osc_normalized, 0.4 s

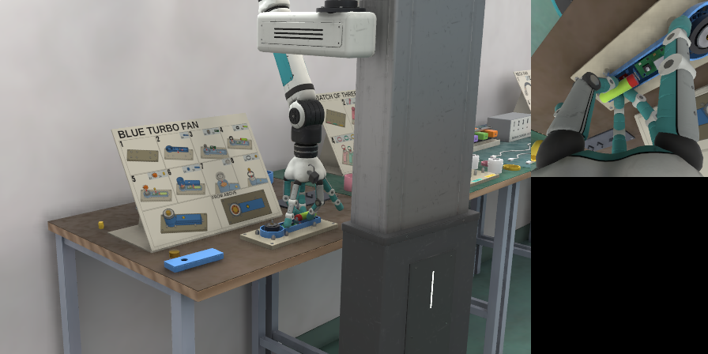R 253 -4 40, 0 0 -100, 99 13 0, 15, tips 0 -17 147, 96 -31 143, 8 12 146, -10 12 146, -100 -33 140. Base. Camera -951 1024 518, 78 -58 -24, -60 -80 1

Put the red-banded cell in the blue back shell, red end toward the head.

[0.000, 0.000, 0.000, 0.000, 0.000, 0.000, 0.79, 0.000, -0.088, 0.048, -0.017, 0.008, 0.014, -0.015, 0.066, 0.022, 0.021, 0.049, 0.015, 0.000, 0.000, 0.000, 0.000, 0.000, 0.000]
